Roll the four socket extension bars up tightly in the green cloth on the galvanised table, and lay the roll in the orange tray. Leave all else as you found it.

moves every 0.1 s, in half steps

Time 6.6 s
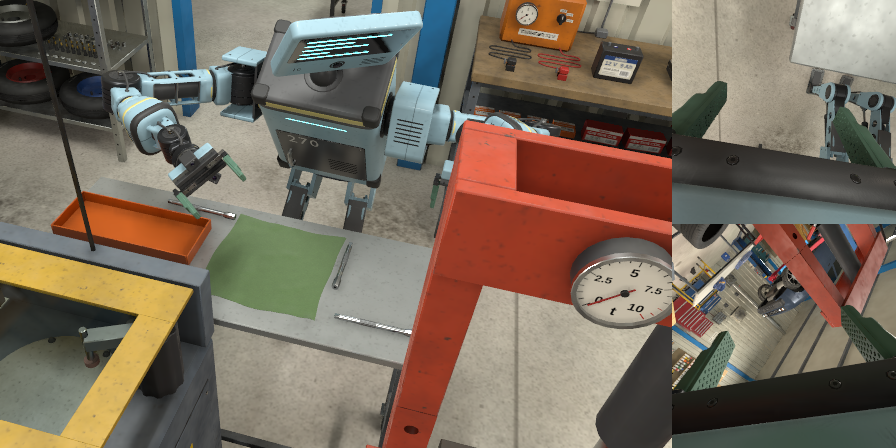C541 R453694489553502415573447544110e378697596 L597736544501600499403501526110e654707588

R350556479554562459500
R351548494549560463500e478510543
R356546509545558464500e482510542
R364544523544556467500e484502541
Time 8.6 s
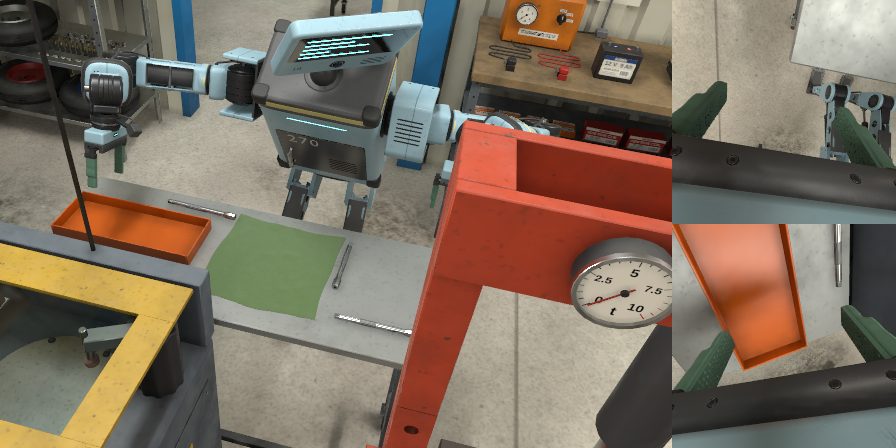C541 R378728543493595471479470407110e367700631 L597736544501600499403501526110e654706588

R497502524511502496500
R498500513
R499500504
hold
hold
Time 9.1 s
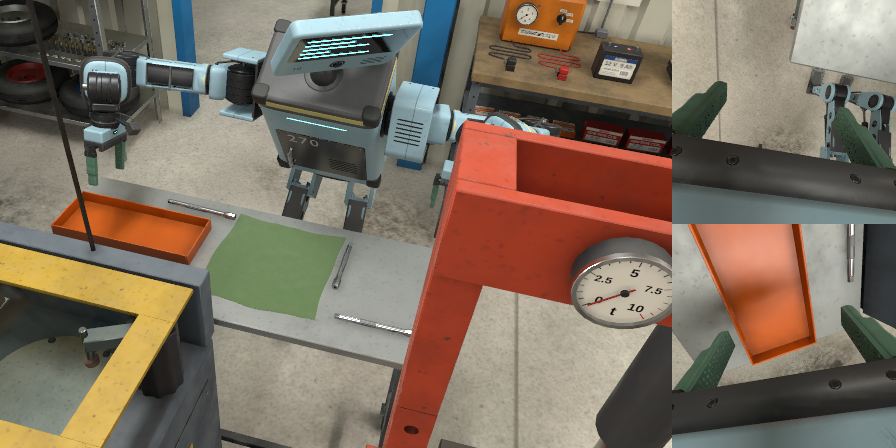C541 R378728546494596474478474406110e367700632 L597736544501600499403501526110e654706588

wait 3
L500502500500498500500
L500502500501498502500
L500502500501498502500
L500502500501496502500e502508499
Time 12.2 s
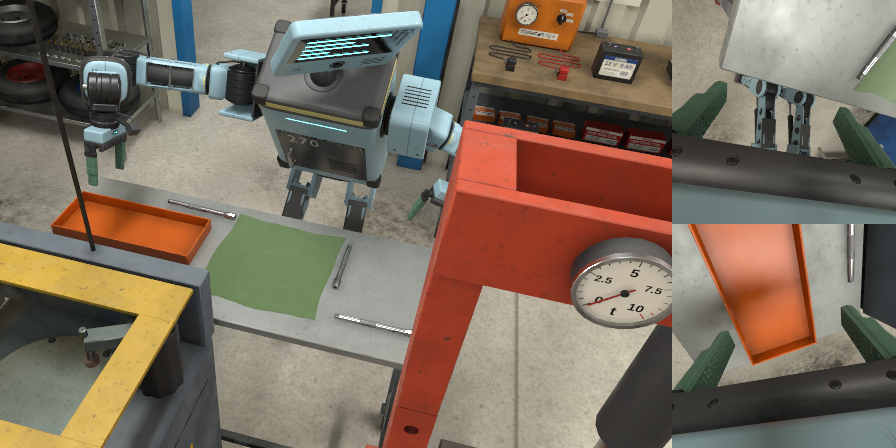C541 R378728546494596474478474406110e367699632 L580747540460592506408460499110e649734585

L458502493504502511500e482528470
L456502493504504511500e481526466
L453500492504504511500e477524463
L452498495504504511500e478522465
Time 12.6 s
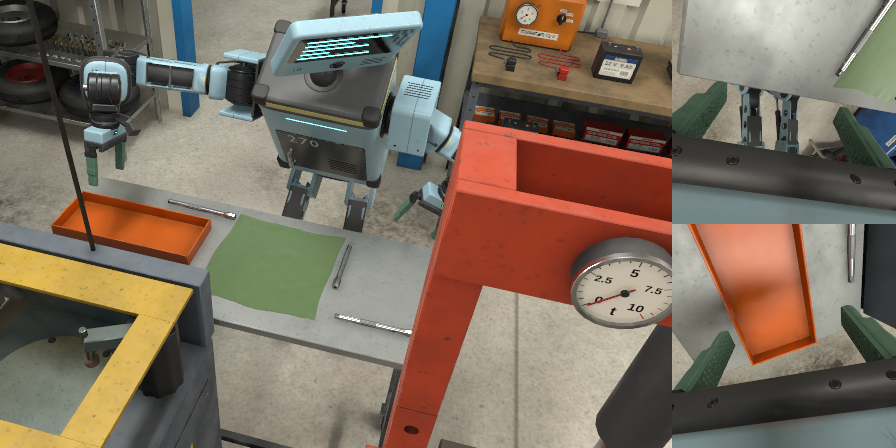C541 R378728546494597475478474406110e367699632 L570747539453588510412453500110e645739577

L452496495503506510500e477518461
L451496497502508508500e474514458
L451494497502508506500e473510456
L451492497502508506500
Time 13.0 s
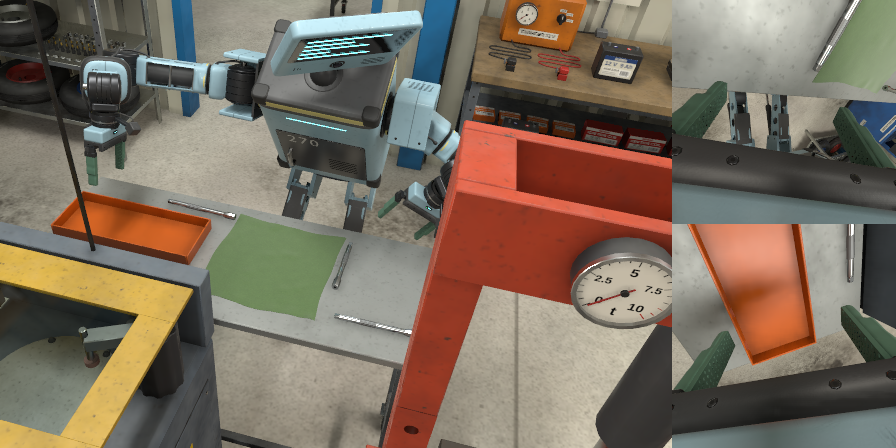C541 R378728546494596474478474406110e367699632 L559746538449585514415448504110e639742568

L449490500504508505500
L450490502503510501500e474496452
L453490503500510500500e472490452
L455490504500510500500e473488456
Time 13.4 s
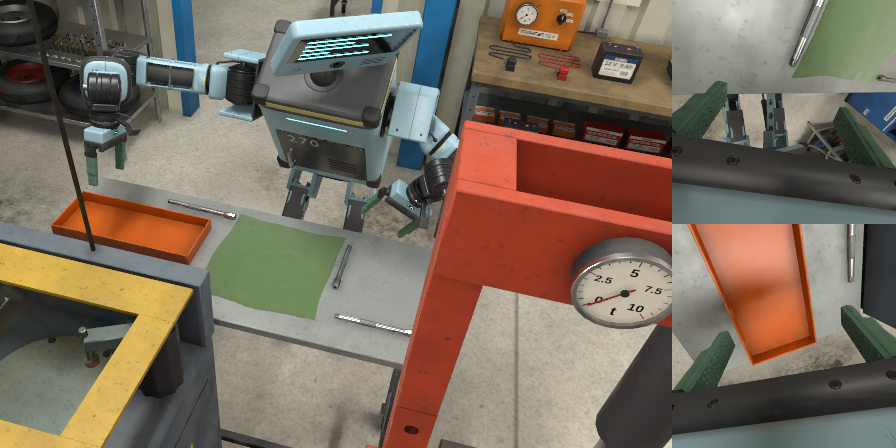C541 R378728546494596475478474406110e367699632 L548744538449584519416447509110e633741557

L458490505499510498500e474484458
L458490507499510496500e473478456
L460490507498508494500e473474456
L465492507498508494500e474472460
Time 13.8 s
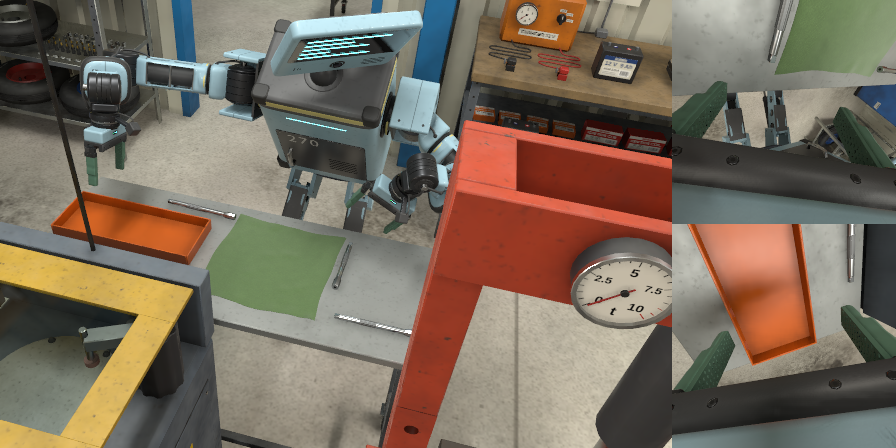C541 R378728546494597475478474406110e367699632 L539742539453586522415450516110e626737548

L468494506498508492500e477468463
L471494507496508493500e476466466
L475494506495508491500e477462468
L478496505496506489500e477460469
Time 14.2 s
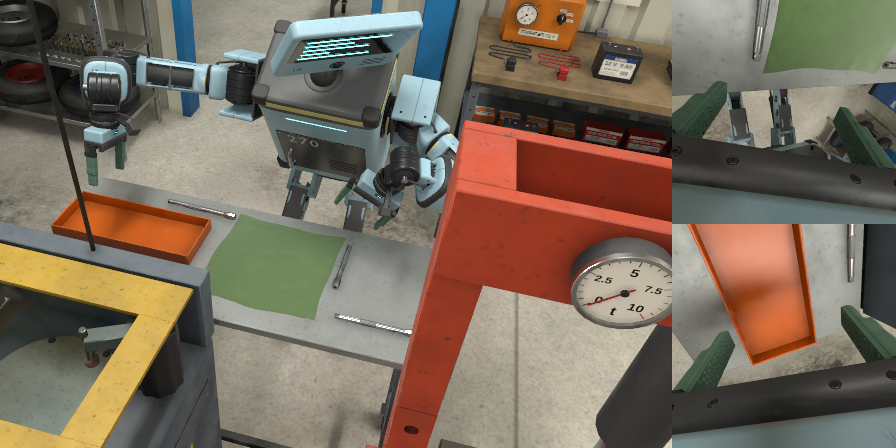C541 R378728546494596475478474406110e367699632 L533740541460589522413456523110e621729540

L480498504494504489500e479458473
L482498504494504487500e481458475
L486498502494504487500e480456477
L490500501494502487500e481456481
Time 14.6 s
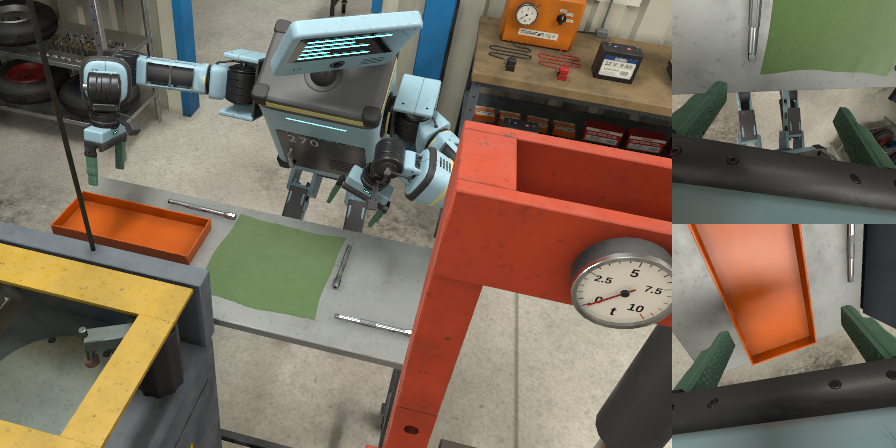C541 R378728546494596474478474406110e367699632 L529740542470593520410465527110e616720534

L494500500494500487500e482456485
L495500497494500487500e487456487
L497500497492500488500e488458489
L499500496492500488500e484460490
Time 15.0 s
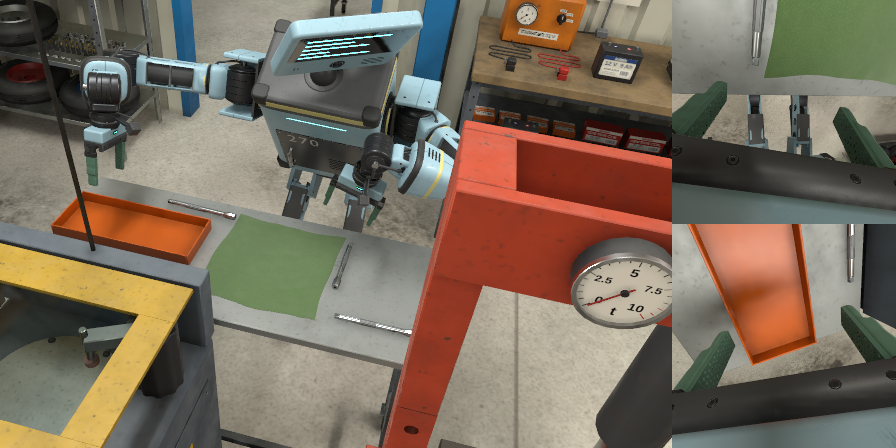C541 R378728546494596475478474406110e367699632 L527740541479597515407476529110e613710531

L501500496494498489500e485458494
L502500493494498489500e488462495
L504500492492498490500e489462497
L504500494492498490500e493466498
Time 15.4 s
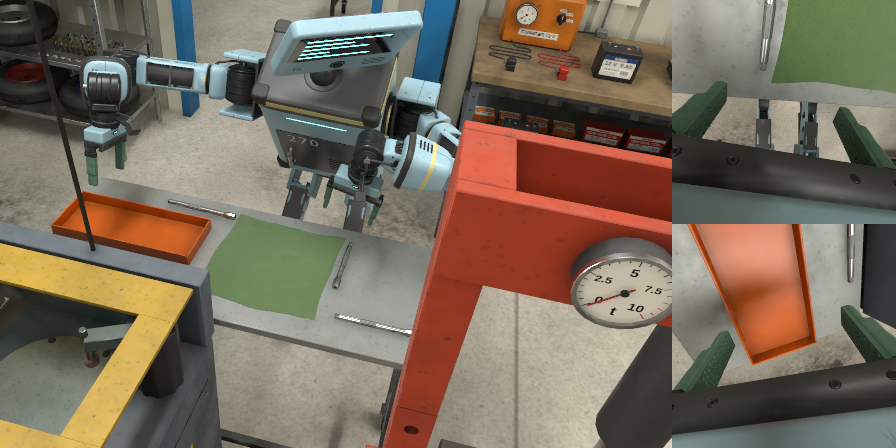C541 R378728546494596474478474406110e367699632 L528740540488599509405485528110e610702530

L506500494493496492500e491470499
L506500492495496491500e492472501
L506500492495498491500e492470501
L506500494496498493500e494476502
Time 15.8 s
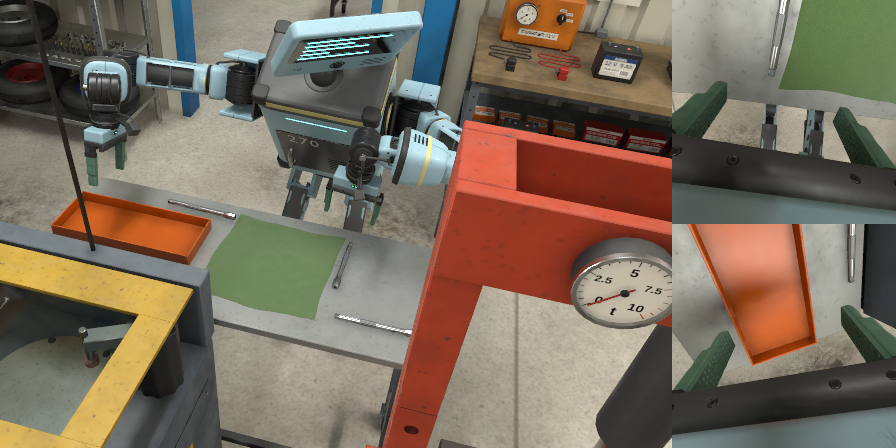C541 R378728546494596475478474406110e367699632 L529740539494600505404492527110e609695530

L506500494494496494500e499478503
L504500494e497480503
L504498494496498495500e494482502
Le496488501
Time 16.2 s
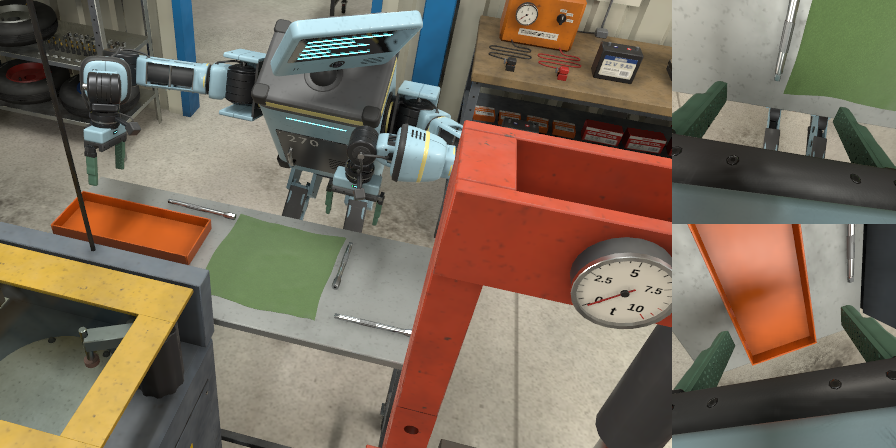C541 R378728546494596474478474406110e367699632 L530740537498600501403498525110e608691530

L503500497497498497500
hold
hold
hold
